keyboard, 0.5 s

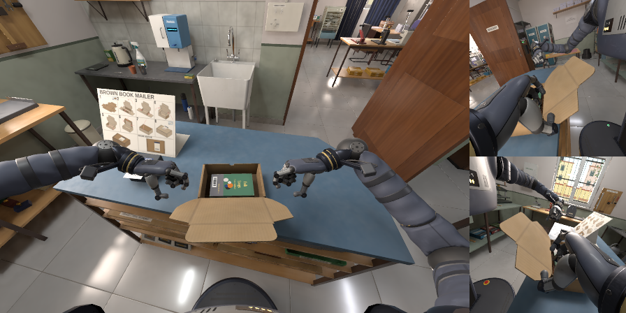R 153 417 252, -44 81 -40, -90 -39 20, 30, tips 16 15 108, 16 78 108, 6 44 74, -10 40 66, -22 39 60. L -173 416 245, 45 81 -39, -89 39 -23, 29, tips 16 -17 107, 16 -78 107, 6 -44 75, -10 -40 67, -22 -39 60. Base. Head 0 46. Camera 589, 0 72 70, 100 0 0

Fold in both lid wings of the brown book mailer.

R> d1 s1 q1 x1 L> d1 f2 s2 e1 x1
